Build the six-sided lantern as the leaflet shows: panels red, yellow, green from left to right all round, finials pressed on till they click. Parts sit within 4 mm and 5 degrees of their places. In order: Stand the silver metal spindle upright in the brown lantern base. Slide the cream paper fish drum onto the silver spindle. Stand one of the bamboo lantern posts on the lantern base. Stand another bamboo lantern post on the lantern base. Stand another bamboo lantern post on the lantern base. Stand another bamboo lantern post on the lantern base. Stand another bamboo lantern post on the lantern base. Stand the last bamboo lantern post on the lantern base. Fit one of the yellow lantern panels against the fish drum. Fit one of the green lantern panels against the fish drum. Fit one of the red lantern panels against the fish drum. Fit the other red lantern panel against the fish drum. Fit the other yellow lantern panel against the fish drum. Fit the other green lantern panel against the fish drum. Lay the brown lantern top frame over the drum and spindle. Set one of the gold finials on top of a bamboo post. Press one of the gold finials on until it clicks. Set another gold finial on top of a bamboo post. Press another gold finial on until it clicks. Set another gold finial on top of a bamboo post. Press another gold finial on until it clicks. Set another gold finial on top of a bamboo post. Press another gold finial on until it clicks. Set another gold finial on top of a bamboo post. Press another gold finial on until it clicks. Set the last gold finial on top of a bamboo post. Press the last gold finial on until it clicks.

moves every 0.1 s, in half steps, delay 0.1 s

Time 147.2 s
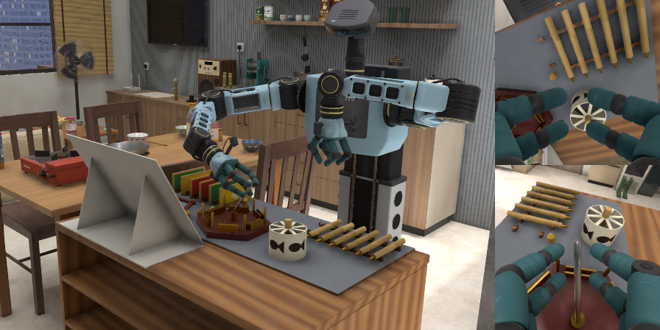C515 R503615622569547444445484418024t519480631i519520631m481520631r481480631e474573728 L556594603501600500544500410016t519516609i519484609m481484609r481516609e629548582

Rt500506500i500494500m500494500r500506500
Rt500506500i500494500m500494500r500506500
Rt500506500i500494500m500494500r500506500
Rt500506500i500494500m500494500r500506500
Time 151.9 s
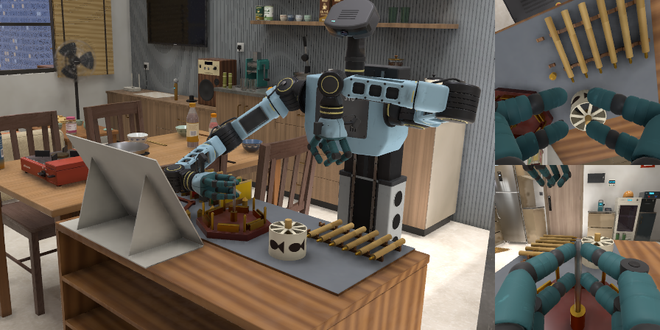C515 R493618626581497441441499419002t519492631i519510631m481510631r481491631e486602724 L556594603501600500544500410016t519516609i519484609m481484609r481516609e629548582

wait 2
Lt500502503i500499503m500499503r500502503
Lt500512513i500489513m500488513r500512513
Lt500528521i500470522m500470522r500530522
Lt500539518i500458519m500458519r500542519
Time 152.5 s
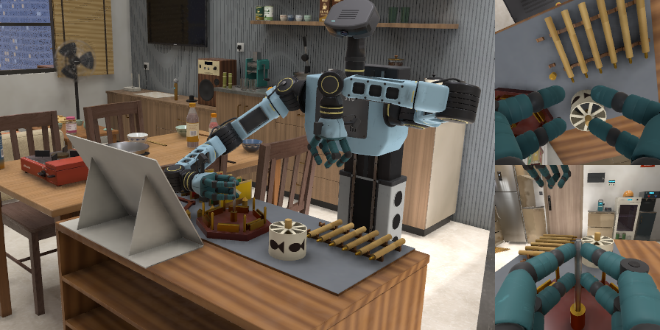C515 R493618626581498441441499420002t519492631i519510631m481510631r481491631e486602724 L556594603501600500544500410029t518523618i519478617m481478616r481522617e629548582

Lt500537508i500462510m500462510r500538510
Rt500511495i500479488m500480489r500517491 Lt500523501i500478502m500478502r500522502
Li500488499m500488499r500512499
Lr500505499
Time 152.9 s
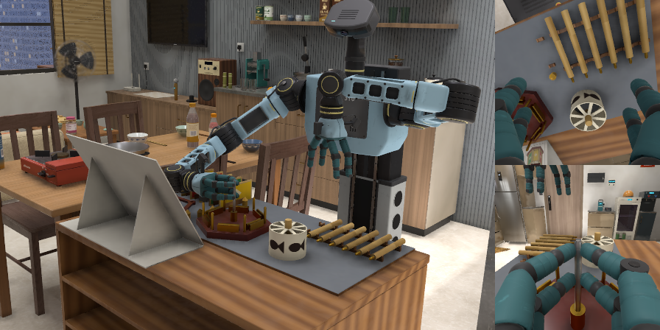C515 R493618626580498441441499420002t519491631i519510631m481509631r481491631e486602724 L556594603501600500544500410110t518564631i519438632m481438631r481562632e629548582

Lt500501500
R501500503t500506497i500490495m500490495r500509496
R501502503t500501500i500500501m500501500r500501500
Rt500498500i500502500m500502500r500498500
R502502501t500496500i500504500m500504500r500496500
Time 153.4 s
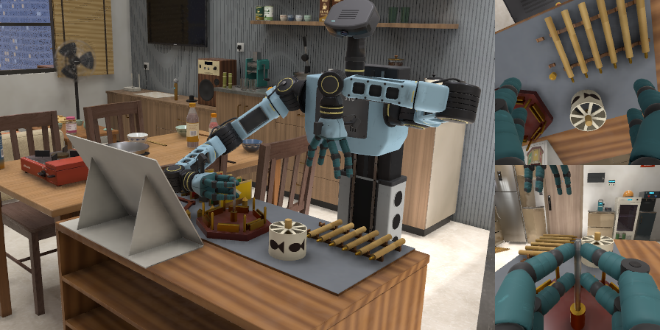C515 R493619626580498441441499420003t519491631i519510631m481510631r481490631e486602724 L556594603501600500544500410112t518566631i519434631m481434631r481566631e629548582

Rt500490500i500509499m500509500r500490500
Rt500490500i500509500m500509500r500490500
Rt500493500i500506500m500506500r500494500
Rt500498500
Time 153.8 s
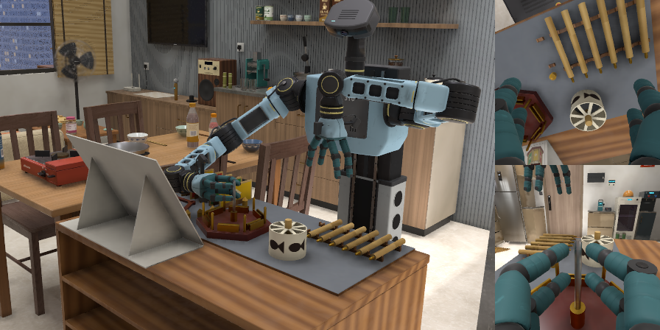C515 R493619626580498441441499420019t519482631i519518631m481518631r481482631e486602723 L556594603501600500544500410112t518566631i519434631m481434631r481566631e629548582

R496494507e504506500
R482490518e505508503
R469484525503502499500e504506509
R460480529506506501500e498498517
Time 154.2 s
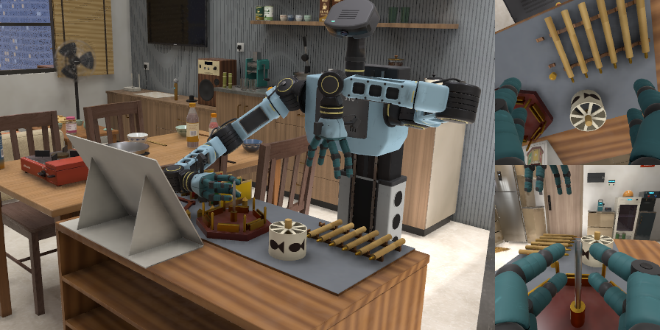C515 R492618627580498441441499420024t519480631i519520631m481520631r481480631e486603724 L556594603501600500544500410112t518566631i519434631m481434631r481566631e629548582

R466480523514510503500e493492528
R475480514521516506500e488484541
R484482505528522507500e485478548
R487484503531526509500
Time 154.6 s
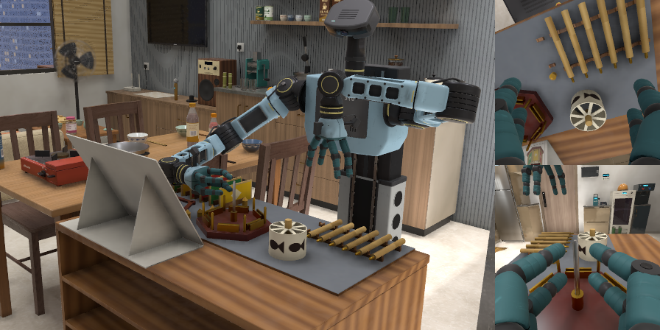C515 R486616631577503437436503423024t519480631i519520631m481520631r481480631e485602729 L556594603501600500544500410112t518566631i519434631m481434631r481566631e629548582

R487486504536528509500
R484486510536528509500
R481486515536528509500
R481486520536528509500
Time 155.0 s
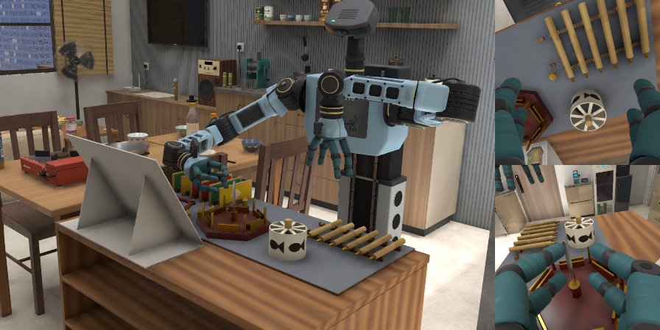C515 R483614631566521428425514435024t519480631i519520631m481520631r481480631e483596738 L556594603501600500544500410112t518566631i519434631m481434631r481566631e629548582

R481486524536528509500
R479486528538528510500
R478486534538528510500
R476484539538528510500
